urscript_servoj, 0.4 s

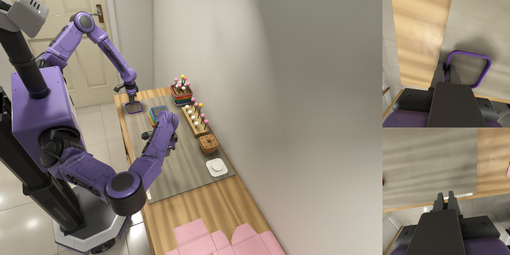R joints 125 62 55 120 -50 -94 86, 438 -249 182, 1 1 -100, -11 -99 -1, 14. L joints 131 32 8 110 -49 -37 41, 449 310 26, 0 0 -100, -4 -100 0, 18. Torso joints 756. Base. Camera 184 -753 989, 40 54 -74, 87 -48 12
servoj([2.1766, 1.0850, 0.9569, 2.0910, -0.8784, -1.6385, 1.5081]) # right
rq_move(217) # right
servoj([2.2784, 0.5581, 0.1443, 1.9213, -0.8582, -0.6430, 0.7213]) # left
rq_move(206) # left
set_torso([0.756])
set_base([0.000, 0.000, 0.0000])

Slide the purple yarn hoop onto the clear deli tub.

servoj([2.2889, 1.3322, 0.8920, 2.1575, -0.8584, -1.8139, 1.4469]) # right
servoj([2.2775, 0.5586, 0.1445, 1.9196, -0.8581, -0.6437, 0.7202]) # left
set_base([0.000, 0.000, 0.0005])
